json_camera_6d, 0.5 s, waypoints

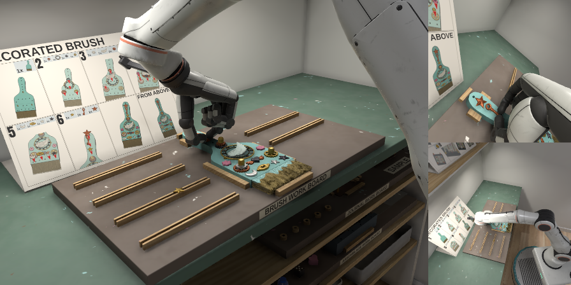R -15 -1 899, 10 90 42, 73 -35 59, 0, tips 24 54 154, 26 80 157, 9 64 89, -14 61 79, -31 59 72. Base. Camera 1205, -4 -91 -41
{"arm": {"position": [-0.015, -0.001, 0.899], "rotation": [-0.678, -0.252, 0.691, 0.729, -0.352, 0.587], "gripper": 0.000, "thumb": [0.024, 0.054, 0.154], "index": [0.026, 0.080, 0.157], "middle": [0.009, 0.064, 0.089], "ring": [-0.014, 0.061, 0.079], "little": [-0.031, 0.059, 0.072]}, "base": [0.000, 0.000, 0.000]}

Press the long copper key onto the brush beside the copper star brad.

{"arm": {"position": [-0.017, -0.002, 0.901], "rotation": [-0.678, -0.249, 0.691, 0.728, -0.352, 0.588], "gripper": 0.000, "thumb": [0.025, 0.064, 0.150], "index": [0.028, 0.069, 0.150], "middle": [0.009, 0.064, 0.089], "ring": [-0.014, 0.062, 0.079], "little": [-0.031, 0.059, 0.072]}, "base": [0.000, 0.000, 0.000]}
